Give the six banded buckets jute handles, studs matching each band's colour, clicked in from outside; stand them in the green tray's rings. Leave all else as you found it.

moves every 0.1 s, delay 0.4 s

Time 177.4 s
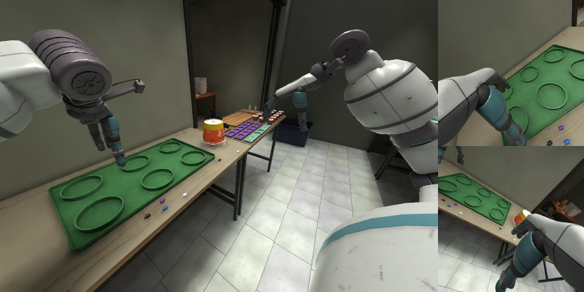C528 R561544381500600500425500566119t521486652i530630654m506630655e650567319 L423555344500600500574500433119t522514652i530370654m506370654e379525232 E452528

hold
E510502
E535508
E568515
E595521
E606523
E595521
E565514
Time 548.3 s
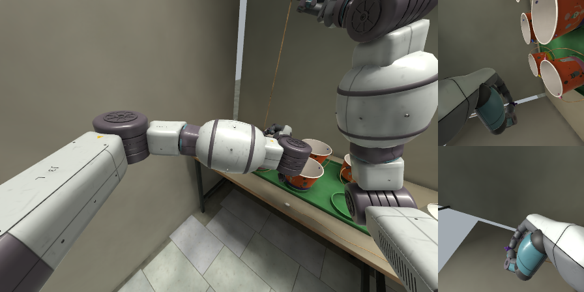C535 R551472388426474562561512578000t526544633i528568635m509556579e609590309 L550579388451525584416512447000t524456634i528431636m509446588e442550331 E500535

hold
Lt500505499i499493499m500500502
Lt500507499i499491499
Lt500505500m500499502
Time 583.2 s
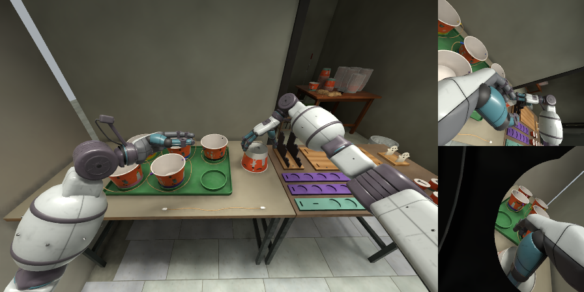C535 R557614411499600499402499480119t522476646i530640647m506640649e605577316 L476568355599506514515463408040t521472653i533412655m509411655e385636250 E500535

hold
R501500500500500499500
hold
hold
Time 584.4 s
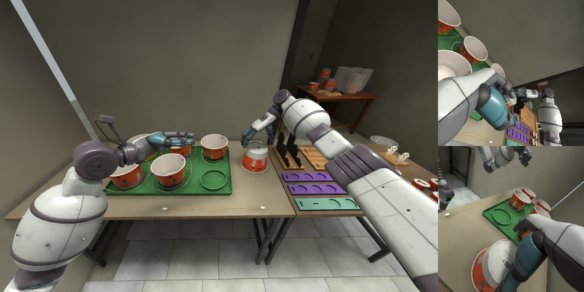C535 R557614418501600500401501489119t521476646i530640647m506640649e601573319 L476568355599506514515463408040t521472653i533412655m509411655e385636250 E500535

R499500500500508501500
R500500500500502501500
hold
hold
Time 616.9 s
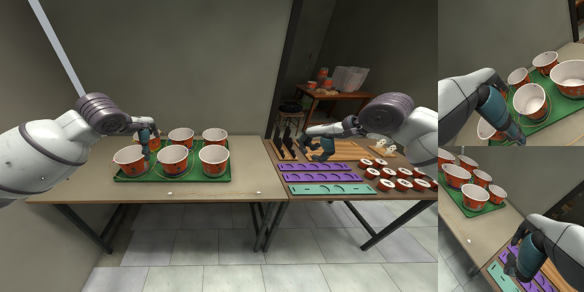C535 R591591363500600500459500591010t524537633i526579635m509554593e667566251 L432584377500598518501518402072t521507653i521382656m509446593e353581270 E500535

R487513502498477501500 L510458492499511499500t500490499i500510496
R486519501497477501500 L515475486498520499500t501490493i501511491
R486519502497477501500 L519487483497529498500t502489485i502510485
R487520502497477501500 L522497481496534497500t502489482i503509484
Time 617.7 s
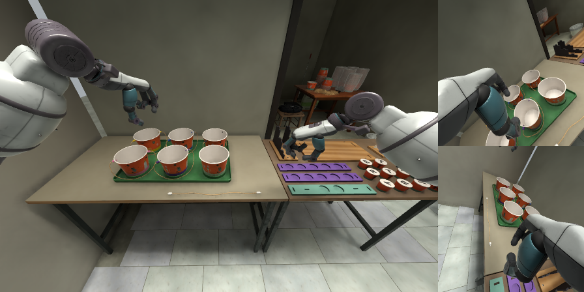C535 R581597364498600493411501546010t524537633i526579635m509554593e658576266 L441553370508599512461514409033t524479640i524406640m509446593e356571280 E500535

R486520502497477499500e479508527 L504531500495539499500t500492500i501505500
R486520502497477499500e478506527 L501535502494539500500t500494500i500504500
R486519503497477499500 L500536502494538501500t500502499i500503499m500500499
R486519502498476499500 L501536502495538502500t501494497i502510496m500500497e525504523
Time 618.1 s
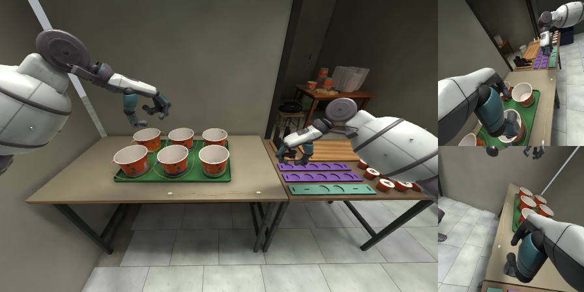C535 R576605364500599490401501513010t524537633i526579635m509554593e650582276 L447559364512599500419510442019t524471633i525416635m509446593e360576284 E500535

R486520501498476499500 L502536501496538503500t500501500i500501500m499500500e516487521
R486519501498477499500 L502535500496538504500t500498501m500500501e509471520
R486519501498477498500e479496524 L501535500497538504500t500500501i500499501m500500501e509465521
R486519501498477498500e483485524 L502535500498538504500t501490496i502509496m500500497e512465522
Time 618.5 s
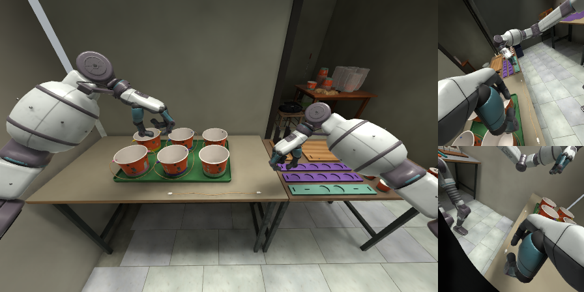C535 R570614365505599487403502478010t524537633i526579635m509554593e640585286 L448573364508599488400507494013t524467632i526421634m509446592e370581292 E500535

R486518502498477498500e484480524 L502534500498538504500t500499500i500499501m500500501e516465522
R486519501498477498500e483479523 L502533500499538504500t500500501m500500501e518465522
R486520501499477498500e482479522 L501534499499537504500e519465520
R486519500499477498500e480480522 L501534498500537504500e519467519
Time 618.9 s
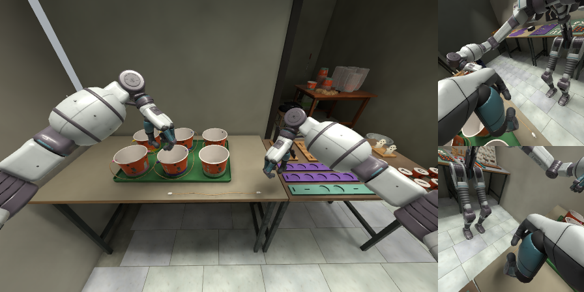C535 R564622365511599487416502446010t524537633i526579635m509554593e631584296 L448588364494598483413503549007t524463632i527424634m509446592e374568301 E500535

R486518501499477497500e479480522 L501535498501536504500e520470516
R486519500499477497500e478480521 L502540498501530504500e518475514
R486519501499477498500e477479520 L502545498501523503500e517479511
R486520501500478498500e477479519 L500553499501514502500e515488509
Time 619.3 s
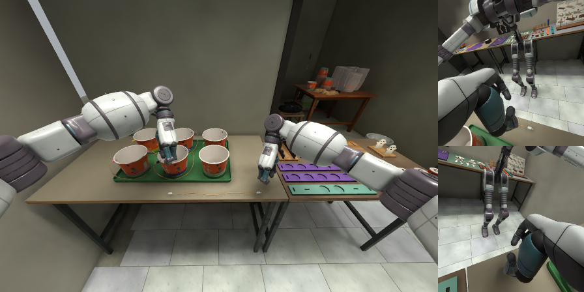C535 R558631366517598490440502420010t524537633i526579635m509554593e623575306 L448602364480597489452500588009t524463633i526421636m509446593e382553309 E500535

R486520501500479498500e476480518 L499559499501506500500e512506507
R486522500500483498500e476484516 L499561499e509522504
R486524501500489498500e478494512 L499559500e508528503
R488522501500494499500e483504507 L500548500e508524502
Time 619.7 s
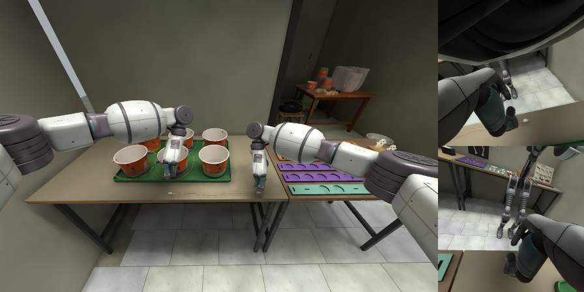C535 R553640366523597496470503405010t524537633i526579635m509554593e613566315 L448622364474596499485497599009t524463633i526421636m509446593e389545315 E500535

R492517501e489508504 L501533499
R495508501 L501516500
hold
hold
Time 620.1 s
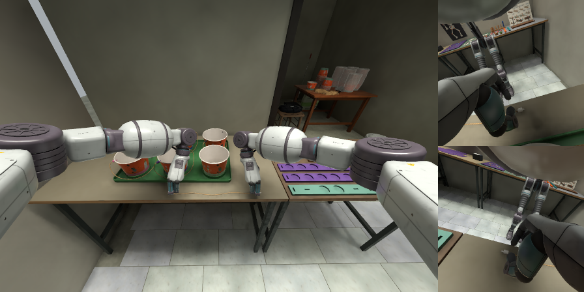C535 R547650366526597500488503401010t524537633i526579635m509554593e604564320 L448647364474597499486498599009t524463633i526421636m509446593e394555316 E500535

L500499499500500500500
hold
R502501500 L499501500
R504502499 L497502501
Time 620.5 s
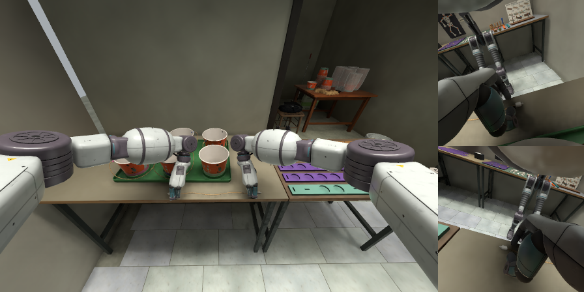C535 R546652367526597500488503401010t524537633i526579635m509554593e603565320 L448650364474597499486497599009t524463633i526421636m509446593e394557316 E500535

R505502497 L495502501500499500500
R505502497 L494502500
R505502498500501500500 L494502500500498500500
R504503498 L495503500
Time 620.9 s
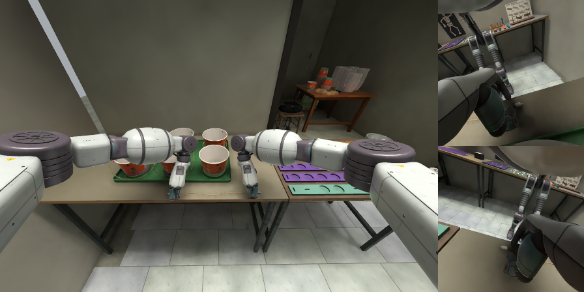C535 R547652366526597500488503401010t524537633i526579635m509554593e603565320 L447651364474597499486497599009t524463633i526421636m509446593e394557316 E500535

R504503498 L496503500
R504503498 L497504500
R503503498 L498505500500499500500
R502505499 L499505500
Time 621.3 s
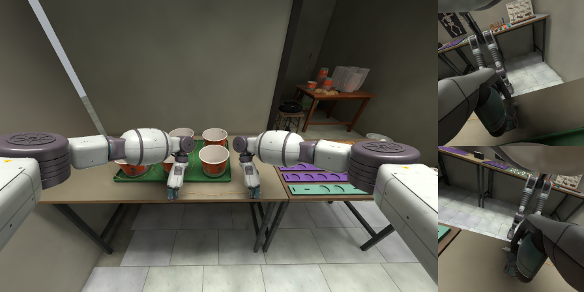C535 R549653365526597500488503401010t524537633i526579635m509554593e605566319 L445652364474597499484497599009t524463633i526421636m509446593e393558315 E500535

R501506500 L500505500
R500506500 L500506500
R500500500 L500499500
hold
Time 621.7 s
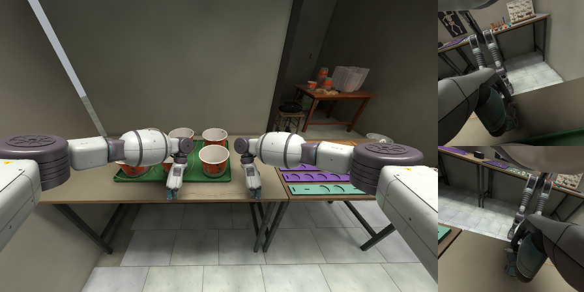C535 R550655365526597500488503401010t524537633i526579635m509554593e606566318 L444654364474597498483497598009t524463633i526421636m509446593e392559315 E500535

Ri499501500
hold
hold
hold
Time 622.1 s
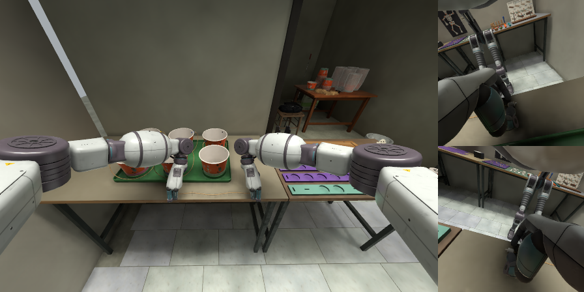C535 R550655364526597500488503401010t524537633i526579635m509554593e606567318 L444654364474597498483497598009t524463633i526421636m509446593e392560315 E500535

hold
L500502501
L500504501
L501505500
L500500500
hold
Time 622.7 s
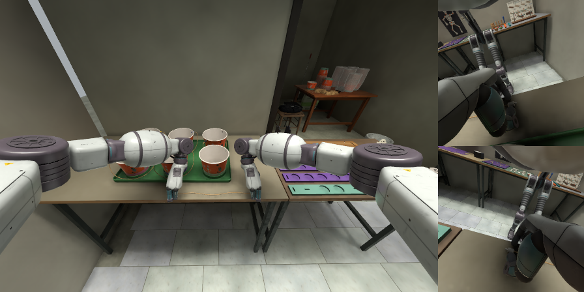C535 R550655365526597500488503401010t524537633i526580635m509554593e606567318 L444654364474597498483497598009t524463633i526421636m509446593e392560315 E500535

Li499499500
hold
hold
hold
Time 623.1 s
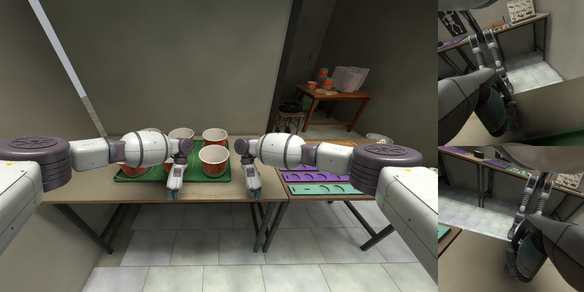C535 R550655365526597500488503401010t524537633i526580635m509554593e606567318 L444654364474597498483497598009t525463633i526421635m509446593e392560315 E500535

Rt499503500i500497500 L501500500t500496500i501503500
R500500501t500505500i501496500 L502500499t500495500i501505500
Ri501496500
Ri500496500 Li500505500
Rt500502500i500496500 Lt499498500i500505500
Rt500502500i500496500 Li500505500
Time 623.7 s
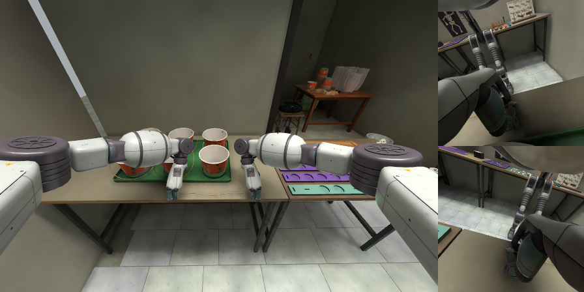C535 R550655365526597500488503401008t524538633i526579635m509554593e606567318 L444654364474597498483497598007t524461633i526422635m509446593e392560315 E500535

Rt500503500i501496500 Lt500497500i501505500
Rt500503500i501496500 Lt500496500i500502500
Rt500504500i501496501 Lt501498499i501502499m500500499
Rt500501499i500499499 Lt501495497i501505497m500500496
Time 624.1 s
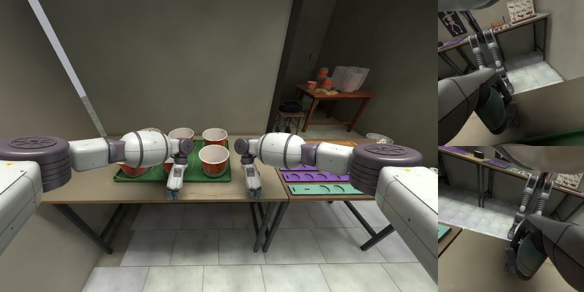C535 R550655365526597500488503401002t524542633i527574635m509554593e606567318 L444654364474597498483497598000t524458633i527428635m509446593e392560315 E500535

Rt500504497i500496497m500500497 Lt501493495i501508495
Rt501507496i501493496m500499496 Lt501493496m500500496
Rt501508496i501493496 Lt501492496i502509496m500500496
Rt501508497i501492497m500500496 Lm500500496
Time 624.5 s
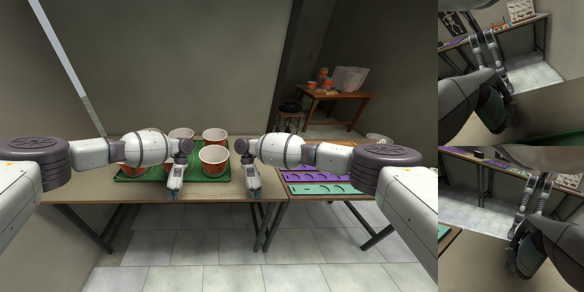C535 R550655365526597500488503401000t524544634i528570636m509554593e606567318 L444654364474597498483497598000t524456634i527430636m509446592e392560315 E500535

Rm500500496 Lm500500496
Rm500500496 Li501508496m500500496
Rt501508496m500500496
Rm500500496 Lt500494498i500505498m500500496
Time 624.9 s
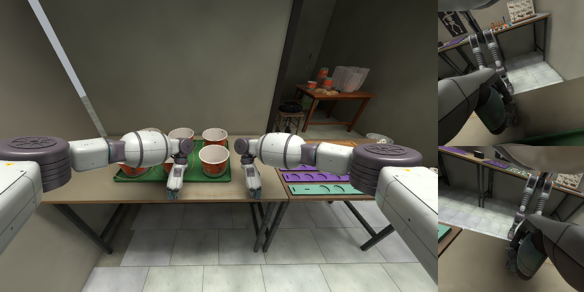C535 R550655365526597500488503401000t524545633i527570635m509554589e606567318 L444654364474597498483497598000t525456633i528431635m509446587e392560315 E500535

Lm500500496
Rm500500496 Lm500499497
hold
hold
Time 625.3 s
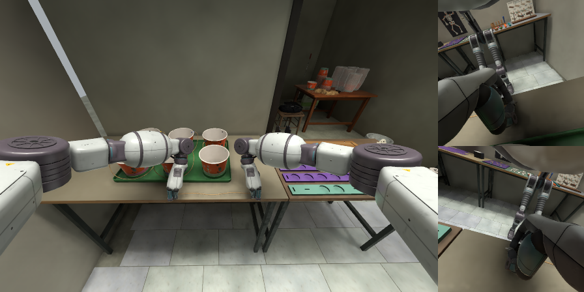C535 R550655365526597500488503401000t524545633i527569635m509554584e606567318 L444654364474597498483497598000t525456633i527431635m509446583e392560315 E500535

R497495500i502492496m500502499 L503496500
R494489500 L506489500
R490480501500501500500 L511479500500499500500
R487471501500503500500 L514471500500496500500e502487503
